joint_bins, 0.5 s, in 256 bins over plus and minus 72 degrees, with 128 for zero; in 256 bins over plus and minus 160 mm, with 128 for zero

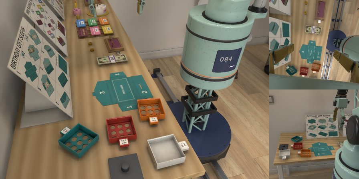R joints 96 19 138 0 23 -96, -22 -477 1041, 0 0 -100, 0 100 0, 176. Torso joints 166. Camera 903 -633 1387, -76 19 -62, 24 97 1

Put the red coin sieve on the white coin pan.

128 128 128 128 128 128 255 93
